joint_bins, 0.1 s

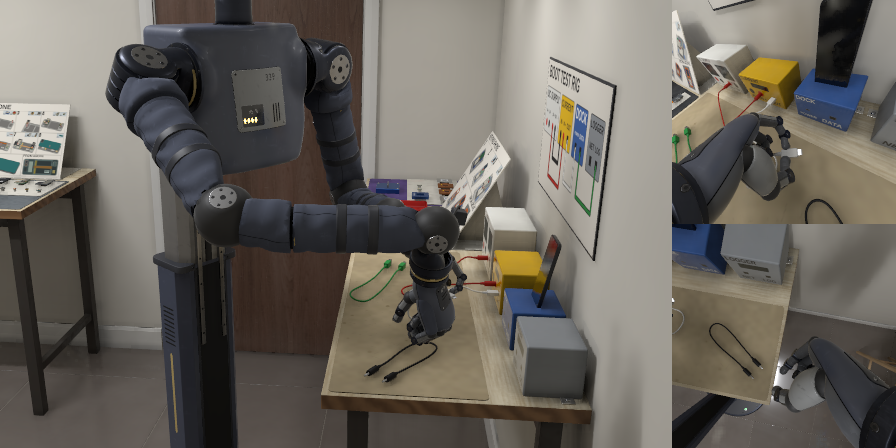R joints 57 12 -64 62 71 -90 30, 508 -27 152, -75 4 -66, 64 30 -71, 10, tips 15 29 124, 15 65 125, 6 44 74, -10 40 66, -21 39 60. L joints -5 21 -28 116 -24 -103 123, 401 258 79, 35 -5 -93, -1 -100 6, 2, tips 18 -34 107, 26 -56 108, 7 -45 63, -10 -43 55, -22 -42 51. Torso joints 837. Base. Camera 1165 -930 685, -64 70 -30, 74 67 1

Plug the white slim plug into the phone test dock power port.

128 128 128 127 128 128 128 28 128 128 128 128 128 128 128 128 128 128 128 128 128 128 128 135 121 136 117 128 119 140 0 128 128 128 128 128 128 128 128 128 128 128 128 128 128 128 128 128 128 128
